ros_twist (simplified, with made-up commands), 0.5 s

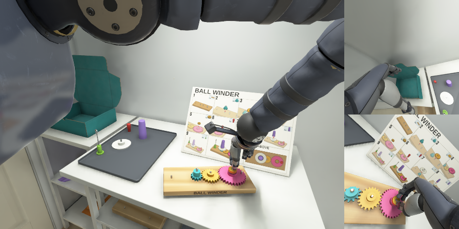R 326 -498 80, 0 0 -100, 96 -29 0, 5, tips 15 37 123, 24 58 125, 6 58 124, -10 40 65, -21 39 59. L 609 31 549, 0 0 -100, -100 0 0, 96, tips 15 12 123, 21 -106 124, 4 -106 125, -13 -107 122, -28 -104 102. Camera -181 -282 476, 92 -1 -39, -1 -100 0

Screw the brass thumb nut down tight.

right_twist: {linear: {x: 0.001, y: 0.000, z: -0.002}, angular: {x: 0.00, y: 0.00, z: 0.00}}
right_gripper: {position: 0.008}
right_thumb: {thumb_x: -0.001, thumb_y: -0.012, thumb_z: 0.003}
right_index: {index_x: 0.000, index_y: 0.006, index_z: 0.003}
right_middle: {middle_x: 0.000, middle_y: 0.005, middle_z: 0.003}
right_ring: {ring_x: 0.000, ring_y: 0.000, ring_z: 0.004}
right_little: {little_x: 0.000, little_y: 0.000, little_z: 0.005}
left_twist: {linear: {x: 0.000, y: 0.000, z: 0.000}, angular: {x: 0.00, y: 0.00, z: 0.00}}
left_gripper: {position: 0.096}
left_thumb: {thumb_x: 0.000, thumb_y: 0.000, thumb_z: 0.000}
left_index: {index_x: 0.000, index_y: 0.000, index_z: 0.000}
left_middle: {middle_x: 0.000, middle_y: 0.000, middle_z: 0.000}
left_ring: {ring_x: 0.000, ring_y: 0.000, ring_z: 0.000}
left_little: {little_x: 0.000, little_y: 0.000, little_z: 0.000}
